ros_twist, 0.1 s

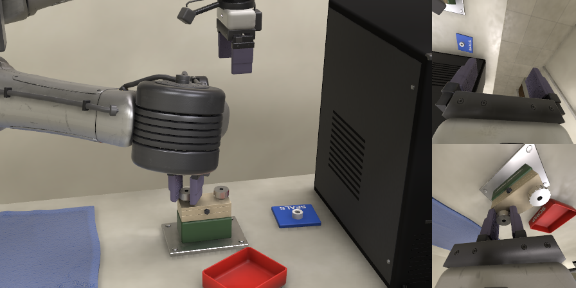R 404 -153 96, 0 0 -100, 87 -49 0, 24. L 540 53 264, 0 0 -100, 0 100 0, 94. Camera 223 -1149 650, 21 89 -42, 97 -22 1

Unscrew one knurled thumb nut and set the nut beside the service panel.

right_twist: {linear: {x: 0.001, y: 0.009, z: 0.000}, angular: {x: 0.01, y: 0.00, z: -0.39}}
right_gripper: {position: 0.039}
left_twist: {linear: {x: 0.000, y: 0.000, z: 0.000}, angular: {x: 0.00, y: 0.00, z: 0.00}}
left_gripper: {position: 0.094}
